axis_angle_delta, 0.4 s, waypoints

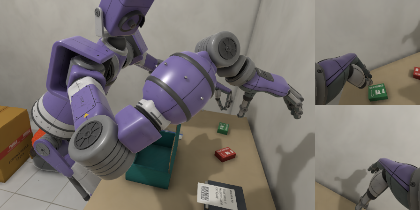R 581 -241 362, 30 26 -92, 95 0 31, 96, tips 15 -12 123, 21 106 124, 4 106 125, -13 107 122. L 577 239 131, 23 -24 -94, -97 -5 -22, 1, tips 15 -37 125, 21 -52 126, 4 -53 126, -12 -58 122. Base. Camera 377 -751 591, -12 89 -45, 98 18 8

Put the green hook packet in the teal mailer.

right thumb: 0.0 0.0 0.0; index: 0.0 0.0 0.0; ring: 0.0 0.0 0.0
left position: 0.2 -0.1 -0.9; rotation: -0.23 0.60 -0.77 1.8; gripper: 3.5; thumb: 0.0 1.7 0.0; index: 0.0 -2.2 0.0; middle: 0.0 -2.2 0.0; ring: 0.0 -1.6 0.0
base: 0.0 0.0 0.0
